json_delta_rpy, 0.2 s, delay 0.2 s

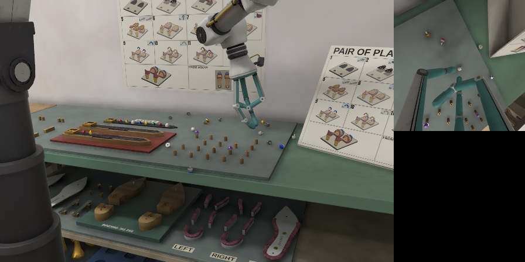R 592 -333 46, -2 -29 -96, -88 -45 15, 39, tips 0 -17 199, -38 -22 123, -16 9 199. Base. Camera -457 -575 361, 88 37 -30, 38 -93 -3

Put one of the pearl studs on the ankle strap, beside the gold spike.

{"arm": {"position": {"x": 0.6, "y": -3.3, "z": -4.7}, "rotation": {"roll": -13.2, "pitch": 0.4, "yaw": -0.1}, "grip": 0.22}}
